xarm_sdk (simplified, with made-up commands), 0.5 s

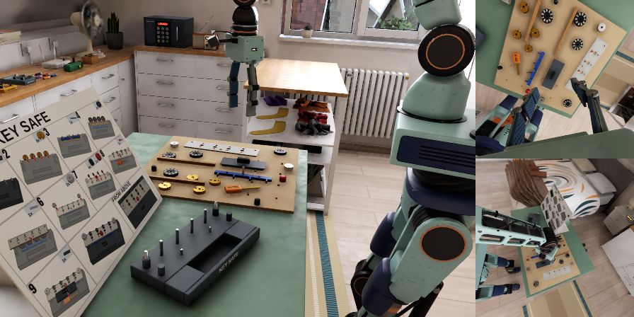R 491 28 186, -1 -1 -100, 80 -59 0, 79. Base. Camera 120 995 476, 33 -86 -40, -92 -38 5
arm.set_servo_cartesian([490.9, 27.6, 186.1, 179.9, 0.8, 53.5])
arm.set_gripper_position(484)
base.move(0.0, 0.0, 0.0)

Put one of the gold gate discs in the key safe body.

arm.set_servo_cartesian([551.2, 149.0, 119.4, 179.7, 0.2, 93.9])
arm.set_gripper_position(253)
